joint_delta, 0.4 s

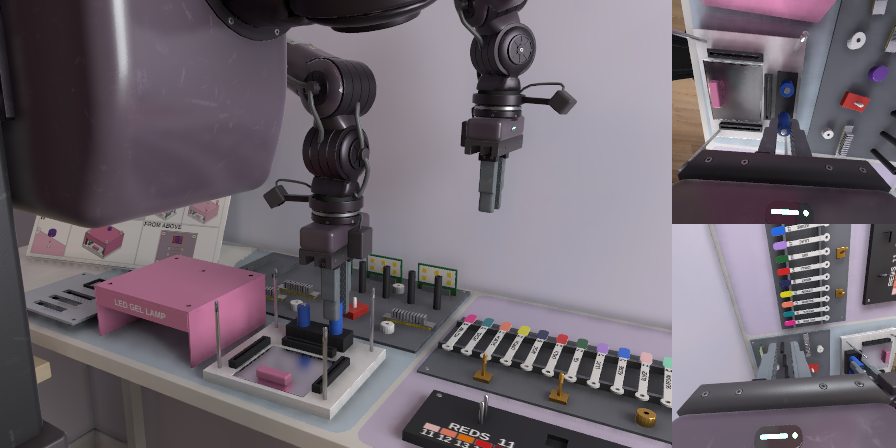R joints 110 26 -119 83 -73 20 55, 555 -159 189, 0 0 -100, -100 0 0, 18. L joints 93 6 -113 104 -66 -3 102, 356 -27 65, 0 -1 -100, 99 10 0, 17. Torso joints 740. Base. Camera -236 -415 375, 81 53 -27, 55 -83 1

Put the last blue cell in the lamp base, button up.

L491497493492506493494483 B500500500
